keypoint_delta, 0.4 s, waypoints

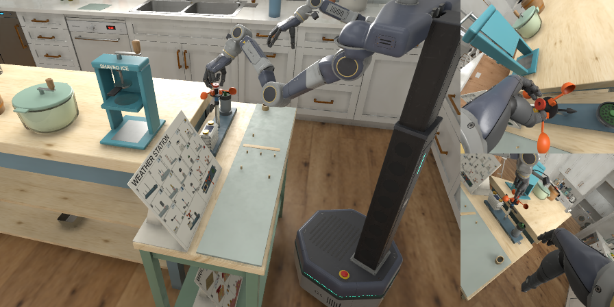R 233 583 1610, -17 99 -3, -97 -17 -19, 96, tips 15 -12 123, 21 106 124, 4 106 125, -13 107 122, -28 104 102. L -79 658 1365, 0 100 1, 97 0 24, 33, tips 15 -23 125, 23 -71 126, 6 -70 126, -10 -40 66, -22 -39 59. Base. Camera 1705, -1 61 80, 100 2 0

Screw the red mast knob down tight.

R500500501 L502500502485501518513501481t500500500i501499500m500500500r500500500l500499500 B500500500
